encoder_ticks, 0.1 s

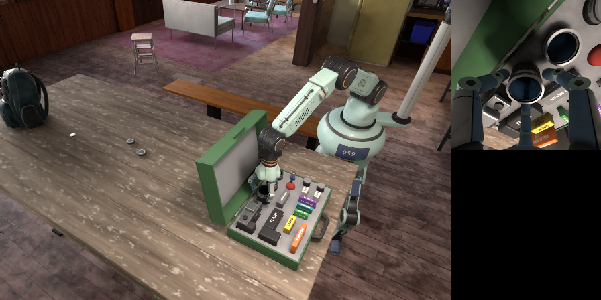R joints 37 51 68 5 54 -127, 490 -382 89, 0 -1 -100, 5 100 -1, 62, tips 0 -39 147, 34 19 147, -34 19 146. Torso joints 275. Base. Camera 1336 -347 921, -78 -18 -60, -24 97 1
2465,2630,2819,2108,2667,606,62,0,-39,147,34,19,147,-34,19,146,275,0,0,2048

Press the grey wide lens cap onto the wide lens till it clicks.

2466,2608,2825,2107,2683,607,63,0,-39,147,34,19,147,-34,20,146,275,0,0,2048
